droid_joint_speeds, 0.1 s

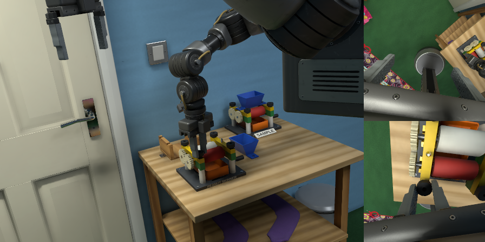R joints 79 13 -106 90 -72 -10 1, 490 -103 124, 0 0 -100, -24 -97 0, 28. L joints 136 19 -129 88 -71 43 152, 555 225 518, 0 0 -100, 0 -100 0, 110. Torso joints 881. Base. Camera -55 778 611, 53 -78 -34, -84 -52 -12

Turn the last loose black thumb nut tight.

[0.04, 0.01, -0.04, 0.05, 0.04, 0.02, 2.07, 0.84, 0.02, -0.01, 0.00, -0.02, -0.01, 0.02, -0.01, 0.00, -0.009, 0.000, 0.000, 0.00]
